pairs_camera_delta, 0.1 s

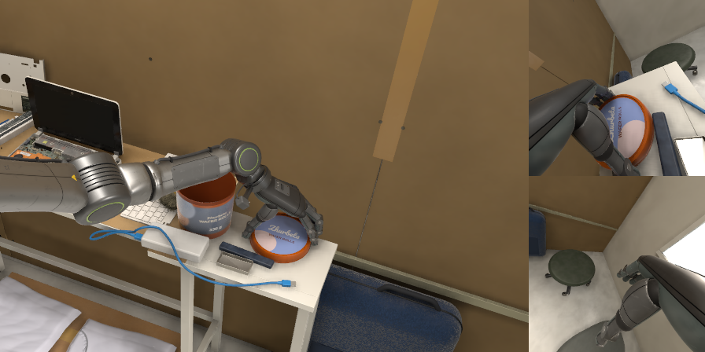R 337 575 662, -9 75 65, 90 -22 38, 114, tips 18 -13 147, 25 124 148, 5 125 149, -15 125 145, -33 123 122. L 41 142 1458, -8 75 65, -100 -6 -6, 114, tips 18 28 139, 25 -131 145, 4 -133 144, -14 -129 143, -33 -125 121. Camera 1067, 9 -75 -65

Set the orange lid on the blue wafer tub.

R: position x=+0 y=+0 z=+0 rotation rx=+0.0 ry=+0.0 rz=+0.0 | L: position x=-1 y=+1 z=+1 rotation rx=+0.0 ry=-0.1 rz=+0.1 thumb thumb_x=+0 thumb_y=-2 thumb_z=+0 index index_x=+0 index_y=-3 index_z=-3 middle middle_x=+0 middle_y=+0 middle_z=-1 ring ring_x=+0 ring_y=-1 ring_z=-1 little little_x=+0 little_y=-2 little_z=-2
